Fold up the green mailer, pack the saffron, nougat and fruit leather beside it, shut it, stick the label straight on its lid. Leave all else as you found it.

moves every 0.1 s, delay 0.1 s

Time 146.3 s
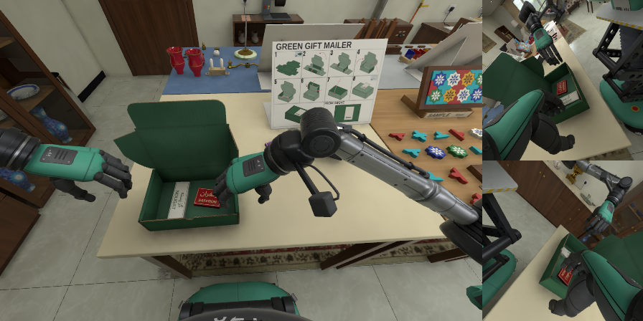C551 R505593297499600503400499493070t514504624i521589625m504589625r487590622l473592608e603570266 L424589299500600500402500479051t514486624i521420625m504420625r488419622l473418609e371556221 E497543

R522501532500515498500
R515501540503518498500m500501500
R514502542504519497500
R514501541503519497500
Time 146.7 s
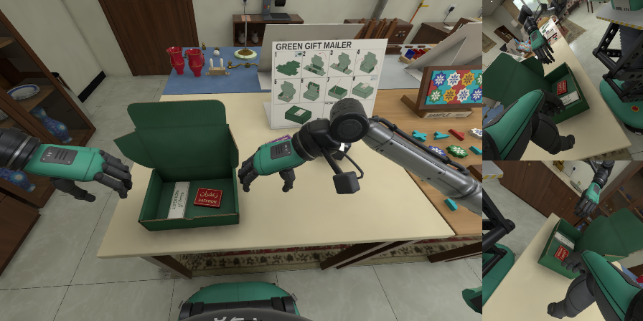C551 R516593312503600504402502519078t514501624i521593625m504593625r487594622l473593608e606567265 L424589299500600500402500479051t514486624i521420625m504420625r488419622l473418609e371556221 E497543

R514501540503519498500
R514501540504520498500
R513502540504520498500
R513502541504519498500
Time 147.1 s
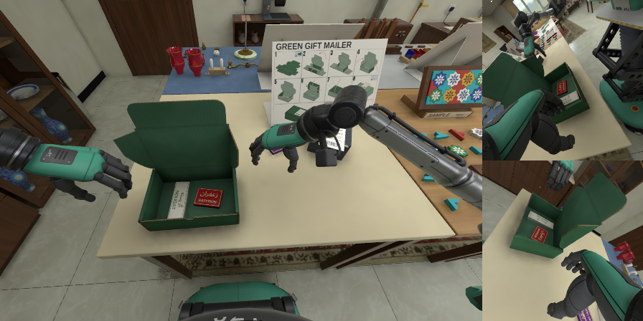C551 R521594327507600506410503543078t514501624i521593625m504593625r487594622l473593608e604567267 L424589299500600500402500479051t514486624i521420625m504420625r488419622l473418609e371556221 E497543

R513501541504519498500
R513501541504519498500
R513502540504519498500
R513501540504519498500
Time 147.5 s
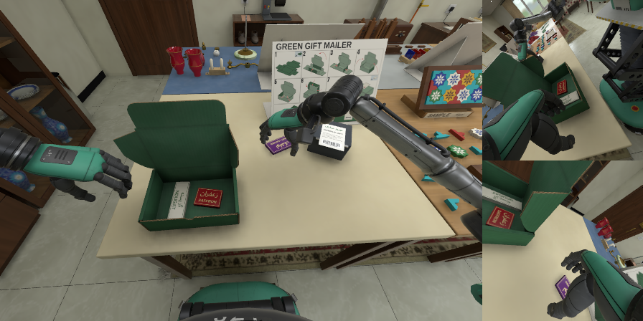C551 R528594347512599508428503569078t514501624i521593625m504593625r487594622l473593608e600568272 L424589299500600500402500479051t514486624i521420625m504420625r488419622l473418609e371556221 E497543

R513501541504519497500
R513502541504519497500
R512502538504518498500
R508501523503511499500
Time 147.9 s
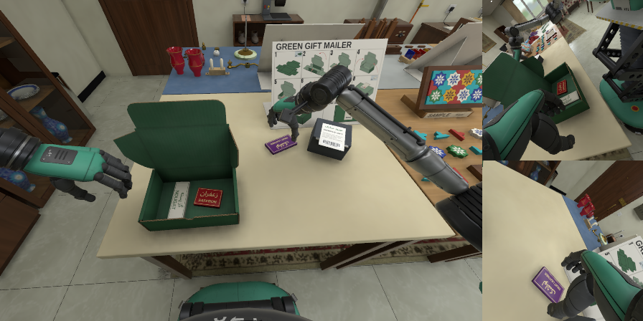C551 R534595364517598509450501587078t514501624i521593625m504593625r487594622l473593608e593568278 L424589299500600500402500479051t514486624i521420625m504420625r488419622l473418609e371556221 E497543

R503500508
hold
hold
R499520499501501500500e501504495
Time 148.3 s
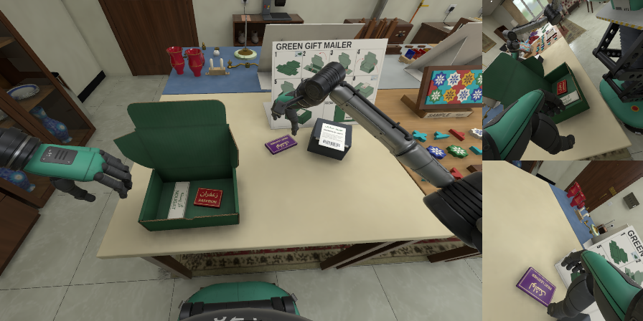C551 R535595367518598510453500588078t514501624i521593625m504593625r487594622l473593608e592568279 L424589299500600500402500479051t514486624i521420625m504420625r488419622l473418609e371556221 E497543

R499540499500502500500e500510491
R500547498e499513491
R500542499
R500530500
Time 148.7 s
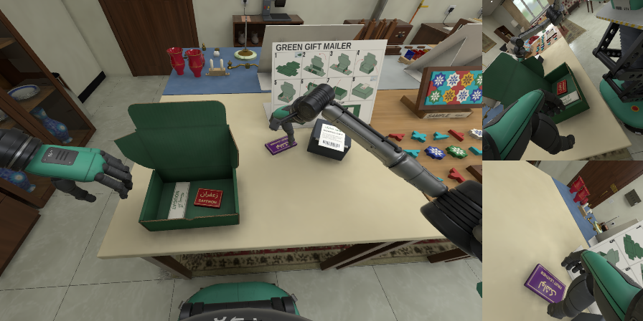C551 R535613366518598509454500589078t514501624i521593625m504593625r487594622l473593608e591573276 L424589299500600500402500479051t514486624i521420625m504420625r488419622l473418609e371556221 E497543

R500517499
R500507499
hold
hold
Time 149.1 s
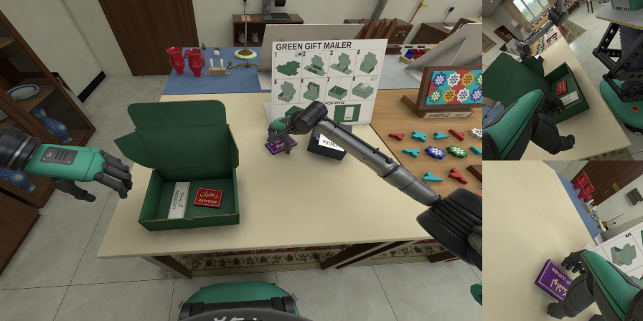C551 R535617366518598510454500589078t514501624i521593625m504593625r487594622l473593608e591575275 L424589300500600500402500479051t514486624i521420625m504420625r488419622l473418609e371556221 E497543

Rt501504500i500496500m500497500r500498500l499497501
Rt501506500i500494500m500495500r500495500l499494501
Rt500506500i500494500m500495500l499495501
Rt500506500i500493500m500495500r500495500
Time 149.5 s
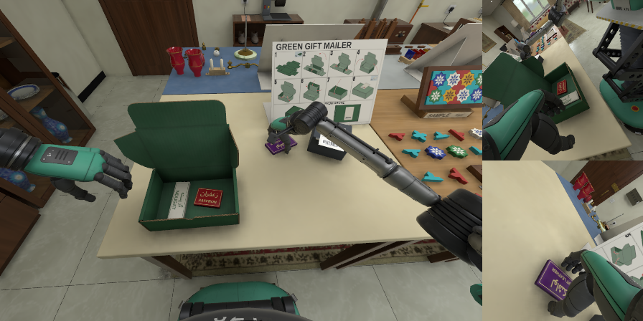C551 R535617366518598510454499589069t515506624i520591625m504589625r487589622l473584611e591575275 L424589299500600500402500479051t514486624i521420625m504420625r488419622l473418609e371556221 E497543

Rt500501500i501498500m500499500r500495500l499502499
Rt500506500i500495501m500499500l499503498
Rt500512500i500492501m500497500l499503498
Rt501518498i500488500m500495499l499503498
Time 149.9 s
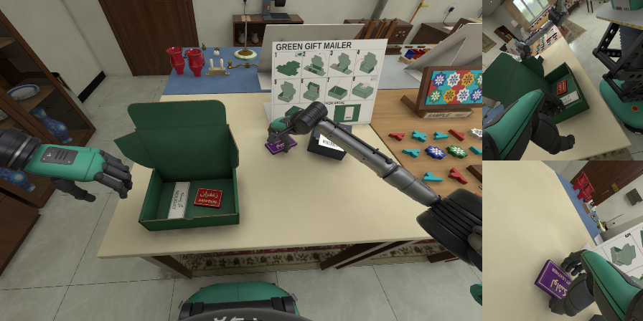C551 R535617366518598510454499589055t515516624i520587625m504585625r487585622l473583611e591575275 L424589300500600500402500479051t514486624i521420625m504420625r488419622l473418609e371556221 E497543

Rt501512499m500495500r500495500l499499498
Rt500511498i500490499m500494499r500494500l499498498
Ri500489499m500493499
Rt500514498i500488500m500492499r500496500l500498499
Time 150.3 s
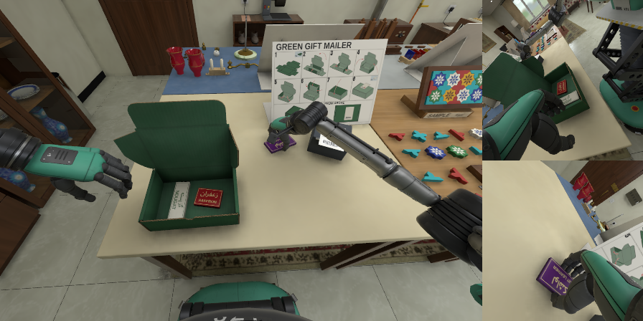C551 R535617366518598510454499589052t515518624i520584625m504584625r487579622l473580609e591575275 L424589299500600500402500479051t514486624i521420625m504420625r488419622l473418609e371556221 E497543

hold
Rl500498500
Rr500497499
hold
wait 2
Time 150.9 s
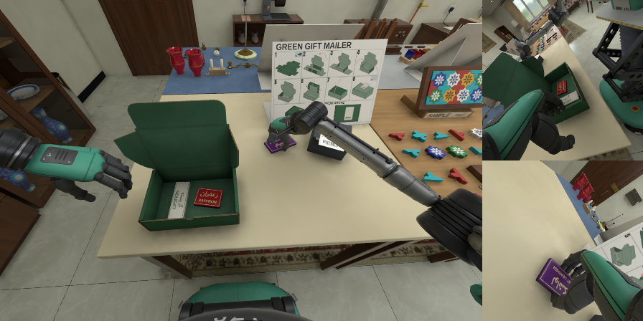C551 R535617366518598510454499589051t515517624i520584626m504583625r487578621l473578609e591575275 L424589299500600500402500479051t514486624i521420625m504420625r488419622l473418609e371556221 E497543

R501481499
R501460500
R501446501
R499449497500499500500
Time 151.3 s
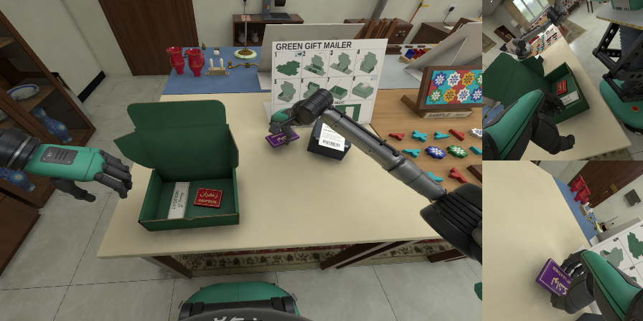C551 R535600366518598510454500589051t515516624i520583626m504583625r487577621l473578609e592571277 L424589299500600500402500479051t514486624i521420625m504420625r488419622l473418609e371556221 E497543

R494467482499492500500
R490487468497485501500
R488497460496481502500
R487499459496480502500
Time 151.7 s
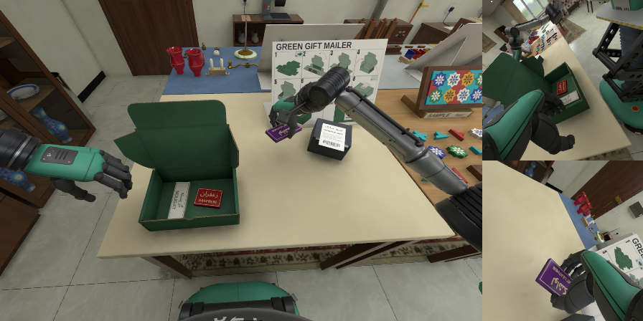C551 R531595355515598510439501579051t515516624i520583626m504583625r487577621l473578609e597568274 L424589299500600500402500479051t514486624i521420625m504420625r488419622l473418609e371556221 E497543

R486499459496480502500
R486499459496481502500t500517497r500499500
R487498459496481502500e513495489
R487498459496480502500e512494490
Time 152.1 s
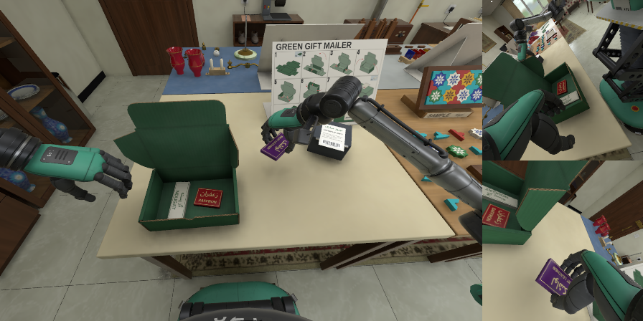C551 R525594337510599509419503558051t515517624i520583626m504583625r487577621l473578609e603567269 L424589299500600500402500479051t514486624i521420625m504420625r488419622l473418609e371556221 E497543

R487499459496480502500
R486499459496480502500
R486499459496480502500
R486499459496481502500
